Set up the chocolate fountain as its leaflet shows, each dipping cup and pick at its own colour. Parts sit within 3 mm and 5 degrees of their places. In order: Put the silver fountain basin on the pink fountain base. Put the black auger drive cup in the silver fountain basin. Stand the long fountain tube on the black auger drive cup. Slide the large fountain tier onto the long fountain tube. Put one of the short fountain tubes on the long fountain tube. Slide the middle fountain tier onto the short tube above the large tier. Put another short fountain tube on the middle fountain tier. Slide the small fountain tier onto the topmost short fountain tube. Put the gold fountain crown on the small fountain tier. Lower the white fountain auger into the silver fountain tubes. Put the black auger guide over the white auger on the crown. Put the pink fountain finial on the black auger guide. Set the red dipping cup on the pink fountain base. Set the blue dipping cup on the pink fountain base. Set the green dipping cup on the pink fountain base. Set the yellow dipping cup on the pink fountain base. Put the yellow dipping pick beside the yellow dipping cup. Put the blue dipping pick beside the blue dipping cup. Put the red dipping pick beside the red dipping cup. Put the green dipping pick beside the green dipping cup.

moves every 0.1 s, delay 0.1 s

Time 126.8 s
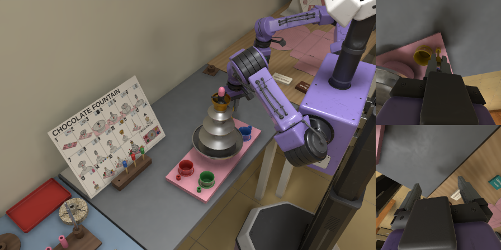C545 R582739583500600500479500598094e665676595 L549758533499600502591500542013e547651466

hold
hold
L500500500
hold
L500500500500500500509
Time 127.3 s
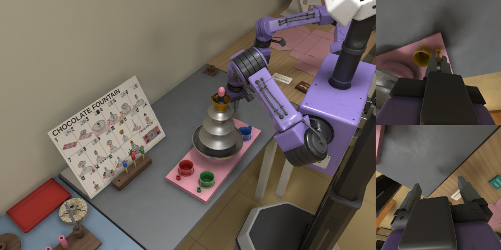C545 R582739583500600500479500598094e665676595 L549759533499600502591500542013e547652467

L500500500
L500500500500500500510
hold
hold
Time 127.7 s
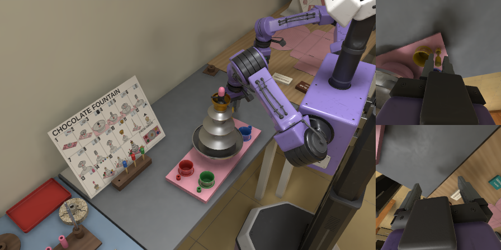C545 R582739583500600500479500598094e665676595 L549759533499600502591501542024e547652467

hold
L500500500500500500506
hold
hold
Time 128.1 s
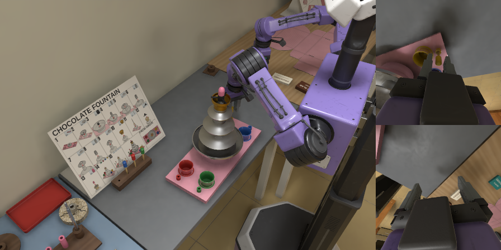C545 R582739583500600500479500598094e665676595 L549759533499600502591500542030e547652467

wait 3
L500493499
L500481500e498492492
L494468498500497500500e498485485
L485458494500491501500e498480479
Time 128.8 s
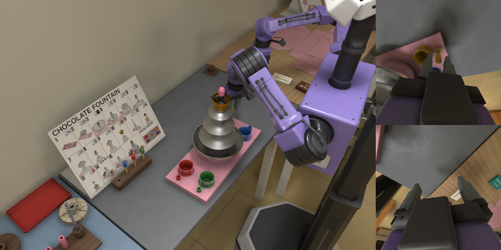C545 R582739583500600500479500598094e665676595 L549756533499600502591500542030e547651466

L470457489500485502503e498478475
L454463483501481502500e494481474
L442473479501479502500e490486475
L435481476501478502500e488492477
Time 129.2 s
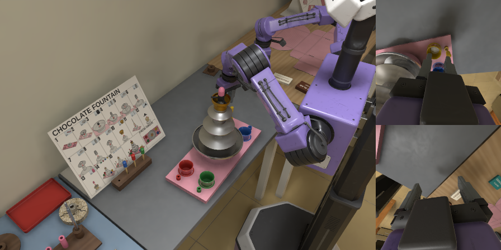C545 R583739583500600500479500598094e665676595 L539743529496600502583502556033e546644458

L432487475500478503500e487496480
L432490474500478503500e487500483
L432491474500478503500e487502484
L433493472501478503500e487503485
